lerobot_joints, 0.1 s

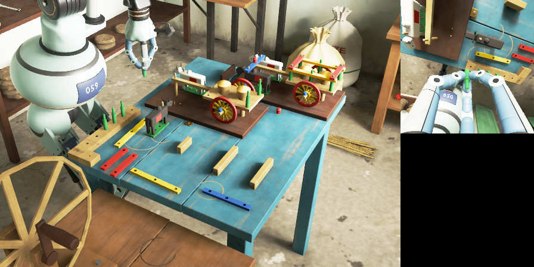R joints 9 0 130 2 40 93, 315 -53 180, 1 0 -100, -23 -97 0, 8, tips 0 -13 146, 10 6 147, -10 6 147. Torso joints 224. Base. Camera 1123 -1082 849, -41 70 -58, 86 51 -1
{"j1.pos": 9.1, "j2.pos": -0.1, "j3.pos": 129.8, "j4.pos": 2.1, "j5.pos": 40.2, "j6.pos": 92.7, "grip.pos": 6, "thumb_x.pos": 0.0, "thumb_y.pos": -12.6, "thumb_z.pos": 146.5, "index_x.pos": 10.5, "index_y.pos": 6.0, "index_z.pos": 146.6, "middle_x.pos": -10.3, "middle_y.pos": 5.9, "middle_z.pos": 146.6, "t1.pos": 223.7, "forward.pos": 0.0, "left.pos": 0.0, "turn_left.pos": 0.0}

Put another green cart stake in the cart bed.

{"j1.pos": 3.2, "j2.pos": 5.0, "j3.pos": 122.1, "j4.pos": 0.5, "j5.pos": 42.7, "j6.pos": 85.7, "grip.pos": 0, "thumb_x.pos": 0.0, "thumb_y.pos": -9.4, "thumb_z.pos": 145.0, "index_x.pos": 6.0, "index_y.pos": 3.4, "index_z.pos": 144.3, "middle_x.pos": -5.8, "middle_y.pos": 3.3, "middle_z.pos": 144.3, "t1.pos": 223.6, "forward.pos": 0.0, "left.pos": 0.0, "turn_left.pos": 0.0}
